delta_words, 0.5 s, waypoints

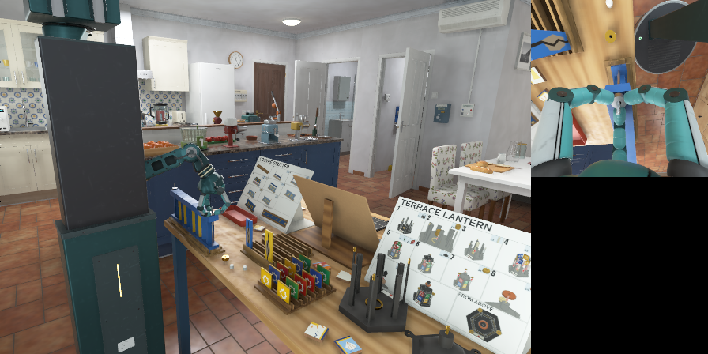R -193 436 1110, -1 100 2, -100 -1 3, 17, tips 0 -18 136, 14 8 136, -14 8 136. Base. Camera 589, 0 25 97, 100 -2 0

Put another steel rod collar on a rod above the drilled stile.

R right 0 open 2t500499500i501501500m499501500 B500500500
